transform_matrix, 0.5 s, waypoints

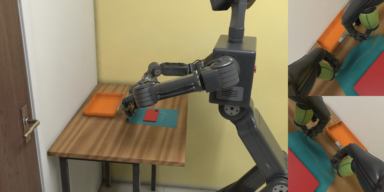R 529 -183 35, 1 1 -100, 91 42 1, 0, tips 15 42 122, 23 54 124, 6 53 124, -10 43 56, -22 42 51. L 513 -50 35, 0 0 -100, -98 19 0, 0, tips 15 -43 122, 24 -53 124, 5 -52 124, -10 -43 56, -22 -42 51. Base. Camera -38 1510 821, 27 -88 -38, -95 -30 0
right matrix: -0.425 0.905 0.006 0.529 0.905 0.425 0.005 -0.183 0.002 0.008 -1.000 0.035; gripper: 0.000; thumb: 0.015 0.042 0.122; index: 0.023 0.054 0.124; middle: 0.006 0.053 0.124; ring: -0.010 0.043 0.056; little: -0.022 0.042 0.051
left matrix: -0.195 -0.981 0.003 0.513 -0.981 0.195 0.001 -0.050 -0.001 -0.003 -1.000 0.035; gripper: 0.000; thumb: 0.015 -0.043 0.122; index: 0.024 -0.053 0.124; middle: 0.005 -0.052 0.124; ring: -0.010 -0.043 0.056; little: -0.022 -0.042 0.051
base: 0.000 0.000 0.000

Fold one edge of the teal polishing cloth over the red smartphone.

right matrix: -0.425 0.905 0.006 0.469 0.905 0.425 0.004 -0.192 0.001 0.007 -1.000 0.068; thumb: 0.016 0.052 0.118; index: 0.022 0.049 0.122; middle: 0.006 0.048 0.122; little: -0.021 0.041 0.052
left matrix: -0.195 -0.981 0.003 0.450 -0.981 0.195 0.001 -0.059 -0.001 -0.002 -1.000 0.071; thumb: 0.016 -0.052 0.118; index: 0.022 -0.048 0.122; middle: 0.005 -0.047 0.121; little: -0.021 -0.041 0.052
